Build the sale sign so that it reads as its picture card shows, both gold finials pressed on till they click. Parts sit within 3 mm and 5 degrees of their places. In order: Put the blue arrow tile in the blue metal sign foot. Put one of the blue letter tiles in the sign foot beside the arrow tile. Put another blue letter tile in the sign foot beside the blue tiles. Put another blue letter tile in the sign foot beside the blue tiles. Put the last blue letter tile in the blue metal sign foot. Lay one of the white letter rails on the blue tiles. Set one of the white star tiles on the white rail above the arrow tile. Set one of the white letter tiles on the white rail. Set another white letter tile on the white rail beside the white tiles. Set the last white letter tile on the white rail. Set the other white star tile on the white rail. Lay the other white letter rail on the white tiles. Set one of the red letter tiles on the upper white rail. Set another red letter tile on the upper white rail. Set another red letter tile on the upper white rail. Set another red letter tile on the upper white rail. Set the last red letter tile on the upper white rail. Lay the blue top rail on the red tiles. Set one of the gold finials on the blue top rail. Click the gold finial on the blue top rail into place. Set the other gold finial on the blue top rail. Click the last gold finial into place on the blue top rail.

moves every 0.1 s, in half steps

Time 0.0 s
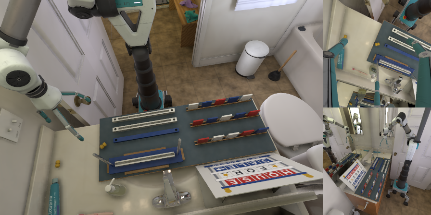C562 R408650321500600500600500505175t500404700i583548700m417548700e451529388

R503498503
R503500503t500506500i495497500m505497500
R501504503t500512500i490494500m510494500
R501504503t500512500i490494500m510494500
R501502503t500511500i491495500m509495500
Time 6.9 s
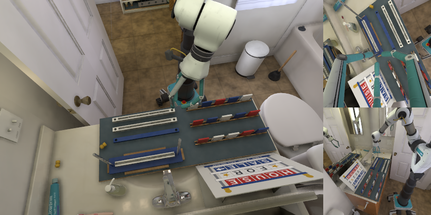C562 R509633325471593479569536563028t500480699i518510699m482510699e549508411

R427504472483472533500e490502484
R431502470481470531500e497506482
R435500471480470533500e498508480
R438496471480470533500
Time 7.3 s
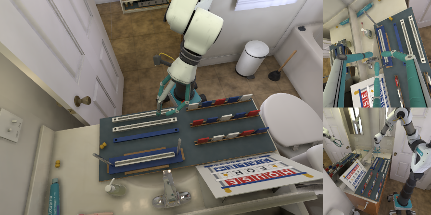C562 R495633318459583463548554568028t500480699i518510699m482510699e547508408

R441494471480470533500
R442494469480470530500
R445492469480472530500
R449492470478470529500
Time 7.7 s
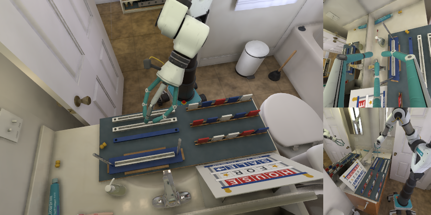C562 R486632312453571448528568568028t500480699i518510699m482510699e545510404

R453490468478470529500
R458490469478470529500
R459488471477470530500
R464488472477470527500
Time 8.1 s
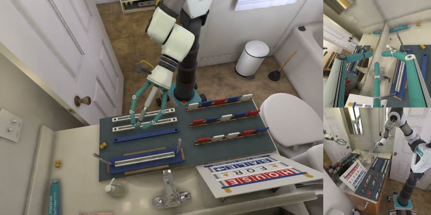C562 R477629304454553429499580560028t500480699i518510699m482510699e543514396

R468486473477470527500
R472488474477468527500
R474488475475468526500
R477488475475468526500
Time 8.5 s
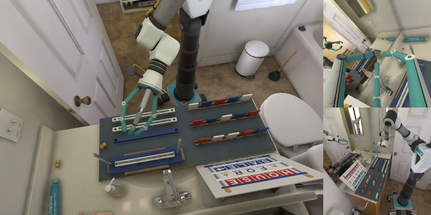C562 R472626298462535414476585546028t500480699i518510699m482510699e543522385

R478488476475468526500
R481488479475468523500e477580425
R484490481475468523500e470584424
R486492483473466522500e464590425
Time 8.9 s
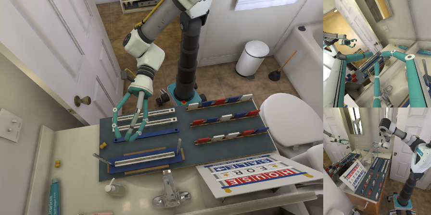C562 R469624292476517405456586527028t500480699i518510699m482510699e540535373

R489496485473466522500e460598427
R490500487473466522500e453600431
R491502489475468520500
R494502495483476514500
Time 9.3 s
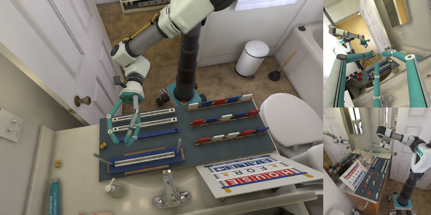C562 R468623289494501400442581504028t500480699i518510699m482510699e533552361

hold
hold
hold
hold
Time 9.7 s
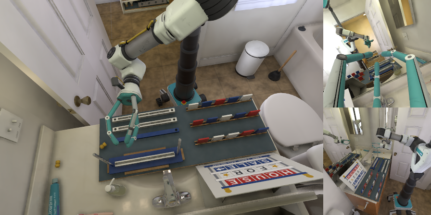C562 R468623289498498400441581500028t500480699i518510699m482510699e531556359

R498504499490488505500
R494512495482476511500
R490524494479466516500
R494530498480464517500e443616465
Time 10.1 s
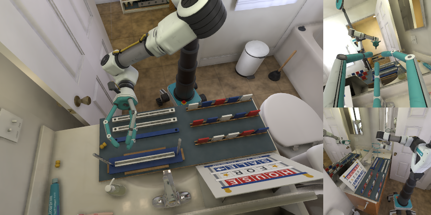C562 R468626288512489401437576484028t500480699i518510699m482510699e525566354

R521530510490464521500
R553524521500466524500
R586518529508468528500e643710570
R602514534512468532500e656724594
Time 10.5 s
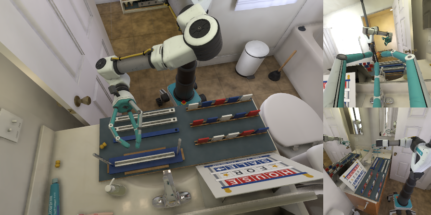C562 R477631291533494406430566472028t500480699i518510699m482510699e531586355

R616512536514468533500e629706608
R609506538512470532500e585656601
R593508539512472532500e550638595
R583510539512472532500e526638596
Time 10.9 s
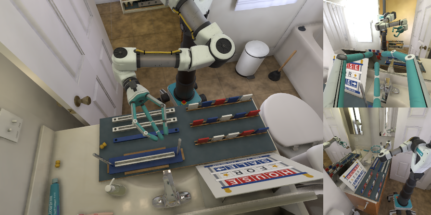C562 R495634297548509413425555464028t500480699i518510699m482510699e551619374

R580512539512472532500e502640599
R577512542512472532500e481640599
R575510545512472532500e455638599
R570510547511470533500e431632593
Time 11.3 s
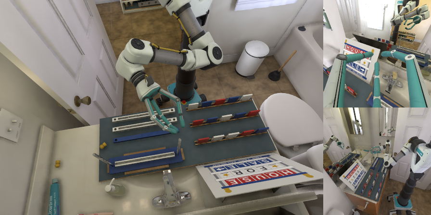C562 R511638305559530425421542455028t500480699i518510699m482510699e549643391

R569510548511470533500e405624587
R565510550511470533500e383612576
R562510553511470533500e365598563
R560510553511470533500e351580549
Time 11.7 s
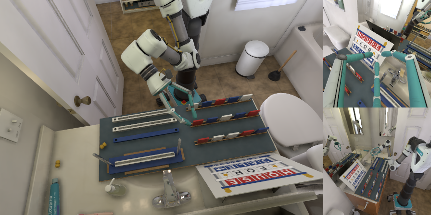C562 R522641315563549439423529444028t500480699i518510699m482510699e530664406

R558512555511470533500e340560534
R555512555512470532500e335538517
R551512557511468533500e337518503
R549512557510468532500e343500487
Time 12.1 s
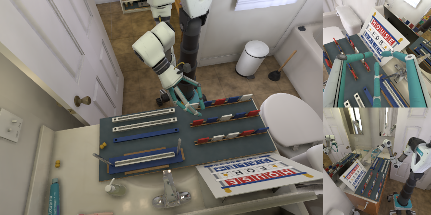C562 R531645325560566455429518432028t500480699i518510699m482510699e502672410

R547512559510468532500e350484475
R549514560510470532500e362468461
R547514559511470533500e375454449
R549514560510470535500e392442439
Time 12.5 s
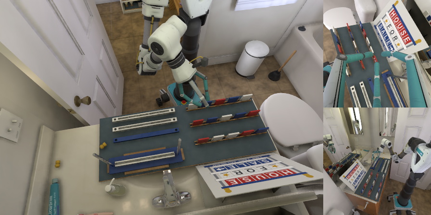C562 R539649336551580470440509421028t500480699i518510699m482510699e477668404

R549516560508470533500e411434432
R549518560508470533500e428430428
R552520560508470533500e448426422
R553522561508470533500e468422417
